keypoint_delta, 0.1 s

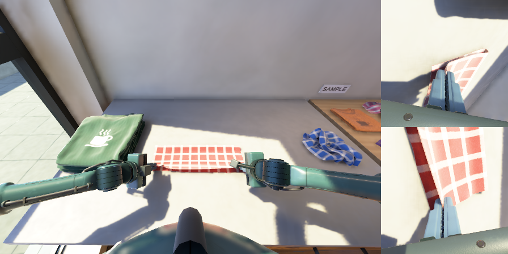R 212 508 335, -6 79 61, 0 -61 79, 2. L -152 512 341, 34 70 63, 0 -67 74, 2. Base. Head 0 41. Camera 1335, 0 66 75, 100 0 0

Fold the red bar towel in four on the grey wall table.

R500501499500497503500502496 L499500499499505496499498503 B500500500 E500500
